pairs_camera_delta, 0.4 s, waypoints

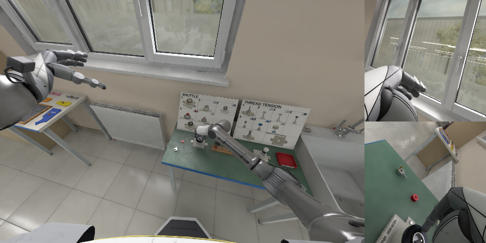R 126 119 873, 5 47 88, -96 -23 17, 17, tips 15 27 134, 16 74 135, 7 47 80, -11 44 71. L -281 -159 378, 48 -21 85, 63 76 -16, 104, tips 9 10 133, 25 -112 135, 6 -113 135, -11 -113 131. Base. Camera 1557, 0 -69 -72

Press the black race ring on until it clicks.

R: position x=+1 y=+9 z=+9 rotation rx=-0.4 ry=-0.1 rz=+0.1 grip=-17 thumb thumb_x=+0 thumb_y=+6 thumb_z=-1 index index_x=+0 index_y=-6 index_z=-1 middle middle_x=+0 middle_y=+0 middle_z=-4 ring ring_x=+0 ring_y=+0 ring_z=-4 | L: position x=+0 y=+0 z=+1 rotation rx=+0.0 ry=-0.1 rz=+0.1
